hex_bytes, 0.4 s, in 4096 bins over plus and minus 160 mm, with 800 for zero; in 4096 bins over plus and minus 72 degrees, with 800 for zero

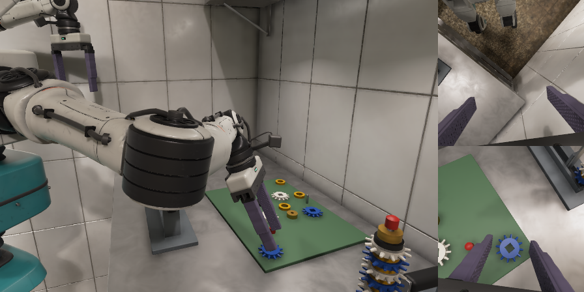R 115 362 527, 40 91 -13, -32 0 -95, 67. L -473 72 937, 0 100 0, -92 0 39, 128. Base. Camera 1272, 0 29 96, 100 1 0

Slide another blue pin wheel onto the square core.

7F880680B8008008007AF800800800800800800000800800800
